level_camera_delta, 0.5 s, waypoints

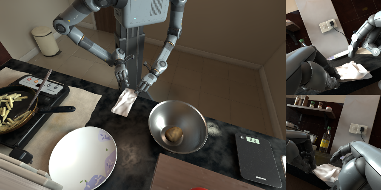R -46 686 630, 37 66 -65, -16 -65 -75, 42, tips 17 6 123, 27 86 125, 6 44 75, -13 41 67. L 18 696 585, -52 71 -47, 21 64 74, 0, tips 15 -41 125, 24 -53 126, 6 -45 66, -13 -42 59. Camera 1577, 6 78 63, 100 -7 0

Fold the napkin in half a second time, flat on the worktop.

R499508493501500500500t500501500i500500500m500499499r500500500 L500500500t503490497i499510496m500500500r500500501
